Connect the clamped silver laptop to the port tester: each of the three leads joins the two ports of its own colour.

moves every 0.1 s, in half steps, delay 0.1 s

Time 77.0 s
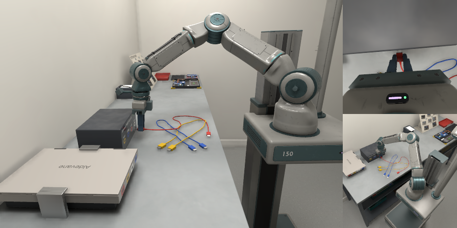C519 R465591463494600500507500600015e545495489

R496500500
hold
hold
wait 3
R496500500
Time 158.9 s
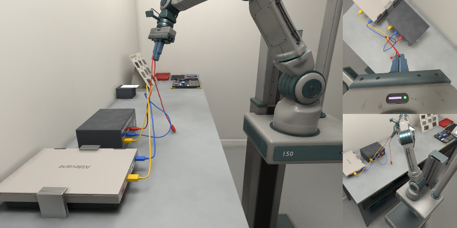C519 R483525487470590468427500568002e562463444

R536552508502478498500
R542560507502474498500
R544562505502474498500
R546562503504476498500
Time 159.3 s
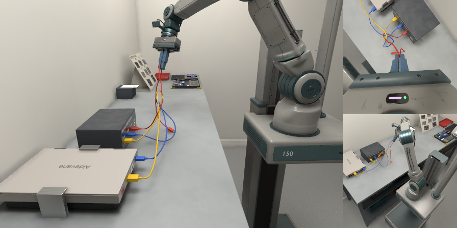C519 R490535489477591465417500556002e562463446

R546562499504478498500e496502498
R550560495504478498500
R553562491504478498500
R555562490504478498500
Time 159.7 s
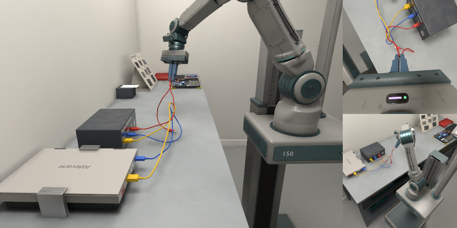C519 R500549489484592464408500540002e562463447

R555562486504480498500
R553562481504482498500
R552560477504484498500
R548560473504484498500
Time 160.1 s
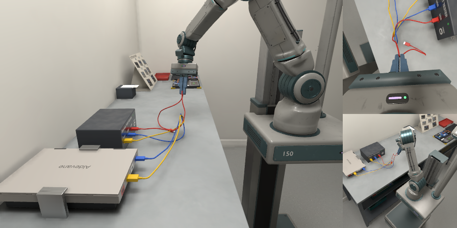C519 R512563486490593464403500526002e563462447

R542558471504486498500
R536554470504490498500
R530550468504492498500
R526548468504492498500
